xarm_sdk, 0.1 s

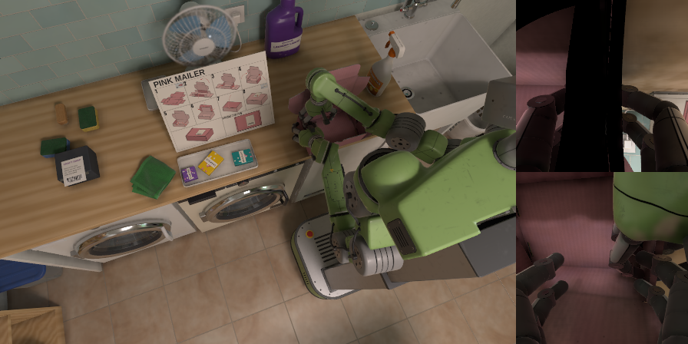R 477 94 984, 3 -18 -98, 3 98 -18, 79, tips 19 -50 147, 18 45 147, -18 46 147, -18 -50 146. L 484 151 932, 78 -5 -63, 6 100 -1, 7, tips 18 12 145, 18 -10 144, -18 -9 144, -18 13 145. Base. Camera -34 549 2021, 34 -14 -93, -34 -94 2
right.set_servo_cartesian([477.1, 94.5, 984.0, -169.6, 1.8, 178.4])
right.set_gripper_position(532)
right.move_thumb(18.5, -49.6, 146.5)
right.move_index(18.4, 45.3, 146.8)
right.move_middle(-18.4, 46.4, 146.6)
right.move_ring(-18.4, -50.1, 146.3)
left.set_servo_cartesian([483.9, 151.0, 932.2, -179.4, 51.1, 176.8])
left.set_gripper_position(45)
left.move_thumb(18.3, 12.4, 144.6)
left.move_index(18.4, -10.3, 143.7)
left.move_middle(-18.4, -9.4, 143.9)
left.move_ring(-18.4, 12.9, 144.7)
base.move(0.0, 0.0, 0.0)

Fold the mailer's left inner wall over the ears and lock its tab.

right.set_servo_cartesian([476.3, 94.1, 976.6, -169.1, 1.5, 178.4])
right.set_gripper_position(580)
right.move_thumb(18.5, -50.1, 146.5)
right.move_index(18.4, 52.2, 146.2)
right.move_middle(-18.4, 52.0, 146.5)
right.move_ring(-18.4, -49.8, 146.3)
left.set_servo_cartesian([484.3, 152.0, 922.4, -180.0, 53.1, 177.9])
left.set_gripper_position(16)
left.move_thumb(18.4, 10.5, 143.4)
left.move_index(18.4, -7.7, 142.8)
left.move_middle(-18.4, -6.9, 142.9)
left.move_ring(-18.4, 6.9, 142.6)
